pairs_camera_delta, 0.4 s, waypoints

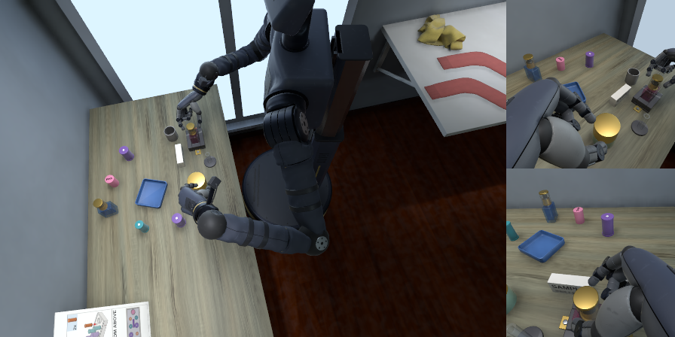R -248 -168 1189, 11 92 37, -99 12 -2, 30, tips 15 16 124, 15 78 125, 6 44 74, -10 41 65, -22 40 57. L -163 60 944, 19 -22 96, 97 22 -14, 15, tips 15 -26 124, 15 -68 126, 6 -44 74, -10 -40 66, -21 -39 59. Base. Camera 1107, -3 -43 -90

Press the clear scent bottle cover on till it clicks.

R: position x=+4 y=-10 z=-19 grip=-1 thumb thumb_x=+0 thumb_y=+0 thumb_z=+0 index index_x=+0 index_y=+0 index_z=+0 middle middle_x=+0 middle_y=+0 middle_z=+0 ring ring_x=+0 ring_y=+0 ring_z=+1 little little_x=+1 little_y=-1 little_z=+2 | L: position x=+0 y=+0 z=+0 grip=+1 thumb thumb_x=+0 thumb_y=+0 thumb_z=+0 index index_x=+0 index_y=+0 index_z=+0 middle middle_x=+0 middle_y=+0 middle_z=+0 little little_x=+0 little_y=+0 little_z=+0 | base forward=+0 left=+0 turn_left=+0.0
